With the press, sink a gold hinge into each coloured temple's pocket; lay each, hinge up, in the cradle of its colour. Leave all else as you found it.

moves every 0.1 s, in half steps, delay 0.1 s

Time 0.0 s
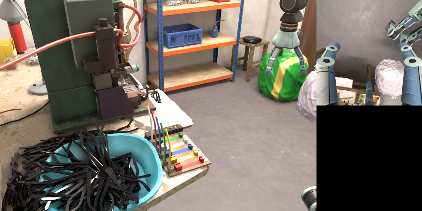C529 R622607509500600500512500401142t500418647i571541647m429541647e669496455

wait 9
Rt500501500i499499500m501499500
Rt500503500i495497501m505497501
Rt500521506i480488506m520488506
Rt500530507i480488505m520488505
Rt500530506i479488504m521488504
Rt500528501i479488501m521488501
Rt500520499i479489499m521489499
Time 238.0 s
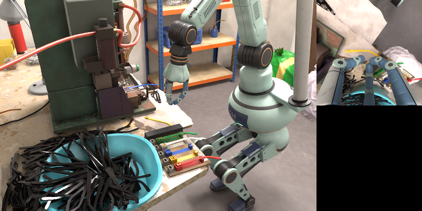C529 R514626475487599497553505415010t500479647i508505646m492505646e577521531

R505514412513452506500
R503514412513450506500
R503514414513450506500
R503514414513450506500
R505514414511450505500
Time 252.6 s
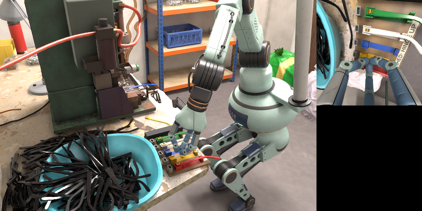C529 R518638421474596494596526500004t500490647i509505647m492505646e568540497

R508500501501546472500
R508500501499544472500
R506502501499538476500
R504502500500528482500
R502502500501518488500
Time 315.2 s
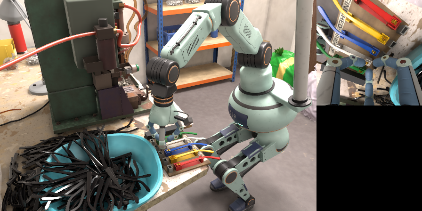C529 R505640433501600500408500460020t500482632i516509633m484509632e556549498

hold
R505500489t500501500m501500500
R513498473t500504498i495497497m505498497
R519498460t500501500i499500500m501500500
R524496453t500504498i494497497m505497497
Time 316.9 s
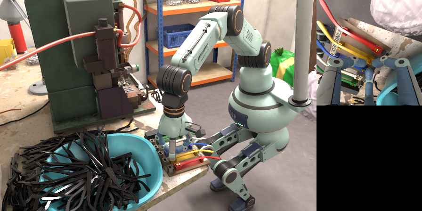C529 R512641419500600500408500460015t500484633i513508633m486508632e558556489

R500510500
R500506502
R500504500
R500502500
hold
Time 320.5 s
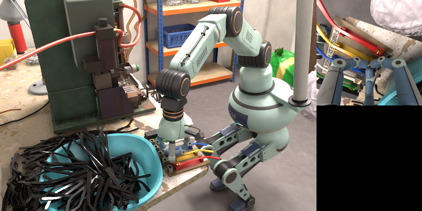C529 R512644419501600500408500460005t500489632i509505633m491505632e557557489

Rt500503498i496498497m503498498
Rt500500499i499500500m501500500
Rt500498500i502501500m498501500
Rt500495500i504502500m496502500
hold
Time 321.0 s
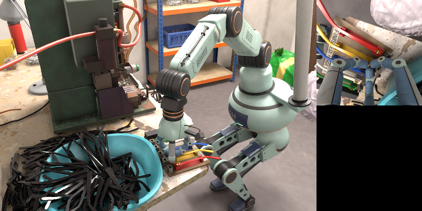C529 R512644419501600500408500460007t500488632i510505633m490506632e557557489

Ri503502500
hold
hold
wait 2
R500488500
R500474500
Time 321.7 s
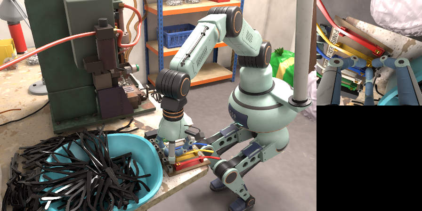C529 R512643419501600500408500460014t500484632i513508633m487508632e557557489

R502468500
R500472500
R500484500
hold
hold
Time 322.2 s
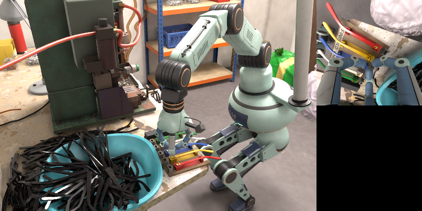C529 R512637419501600499408500460014t500484632i513508633m487508632e558555490

R500500500t500504505i492495501m508495501
hold
Rt500503504i492495501m508495501
Rt500500503i492496501m508495501
Ri492496501m508496501
Rt500499502i494498502m506498502
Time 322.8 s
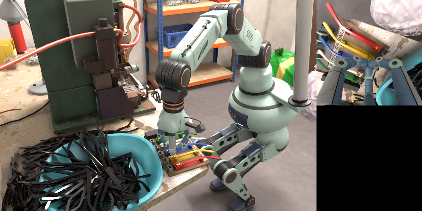C529 R512637419501600500408500460001t500487638i506502636m494502636e558555490

Ri496500503m503500503
Ri498501503m502501503
Rt500499501i500502504m500502504
Ri501503504m499503504
Rt500498503i502502504m498503504
Rt500497503i501501502
Rt500497504
R502500500502496500500t500496503
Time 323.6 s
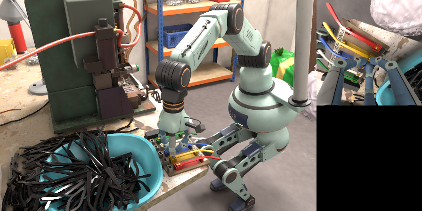C529 R512637419501600500408500460007t500484643i509505647m491505647e558555490

R504500500502488502500t500496503
R506500501500480502500
R508500503500472502500
R510498503502466502500
R512500501502464502500
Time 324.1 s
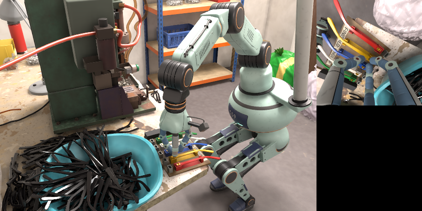C529 R513637419499600500415499448011t500479647i509505647m491505647e559553490

R512500501501464504500
R510500503501464504500
R512498503502464502500
R512500501502464502500
R512500501502464502500
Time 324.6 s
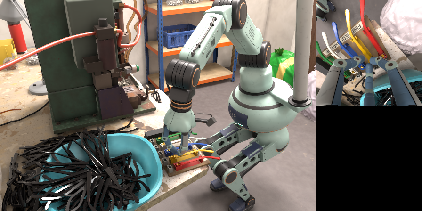C529 R516637420496600501438498422011t500479647i509505647m491505647e561550491

R512500503502464502500
R510500503501464504500
R510500503501464504500
R512500503502464502500
R512498503502464502500
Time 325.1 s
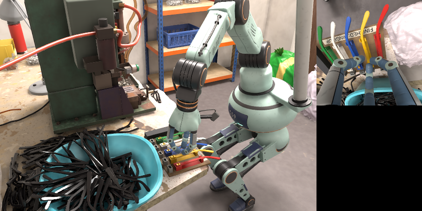C529 R519637421493600500467498405011t500479647i509505647m491505647e563547493

R510498501502464502500
R510500501502464502500
R512500503502464502500
R512500503502466502500
R510500503501466504500
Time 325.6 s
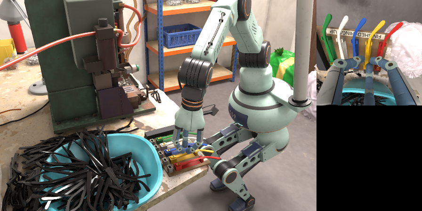C529 R522637421491600499502499400011t500479647i509505647m491505647e565544494

R510500503501464504500
R512500503502464502500
R510502501500468502500
R506506501500478502500
R504510502500486500500
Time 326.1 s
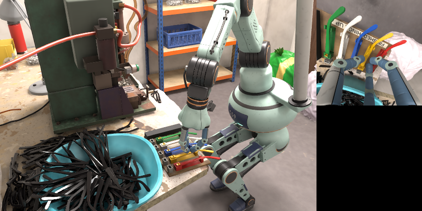C529 R525637422489599496533500406011t500479647i509505647m491505647e567542496

R502512500
R500510500
hold
hold
hold
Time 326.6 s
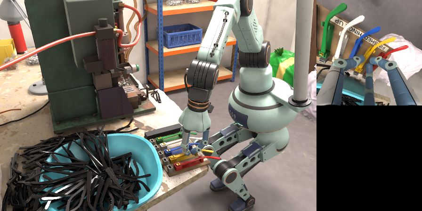C529 R525639422489599495539500408011t500479647i509505647m491505647e567542496

R502508500
R502516500
R502518500
R500514502
R500508502500498502500
R502502502
